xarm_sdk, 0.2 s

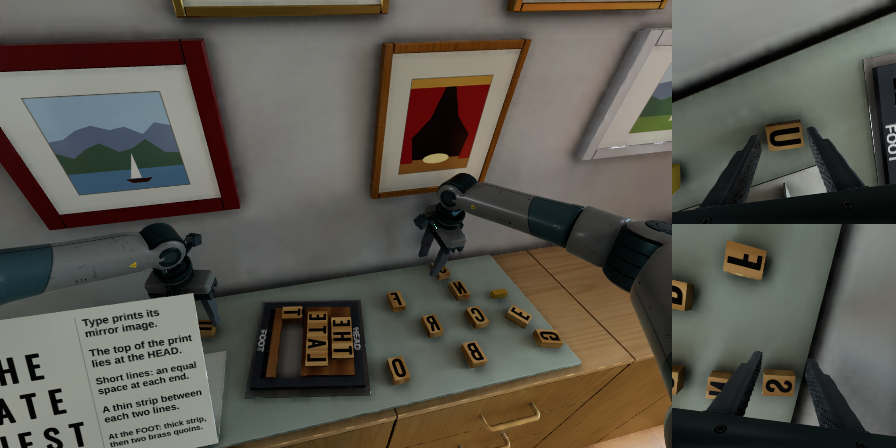R 731 -408 80, 14 1 -99, 99 7 14, 58. L 678 207 60, 7 -1 -100, -22 -98 0, 62. Base. Camera 166 -19 718, 77 -16 -62, -20 -98 0
right.set_servo_cartesian([731.3, -408.1, 79.7, 172.1, -0.2, 94.1])
right.set_gripper_position(383)
left.set_servo_cartesian([677.5, 207.0, 59.9, -179.8, -4.0, -12.8])
left.set_gripper_position(410)
base.move(0.0, 0.0, 0.0)

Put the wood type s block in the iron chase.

right.set_servo_cartesian([738.9, -458.3, 69.2, 171.0, 0.1, 95.8])
right.set_gripper_position(396)
left.set_servo_cartesian([677.7, 206.9, 59.9, -179.8, -4.0, -12.8])
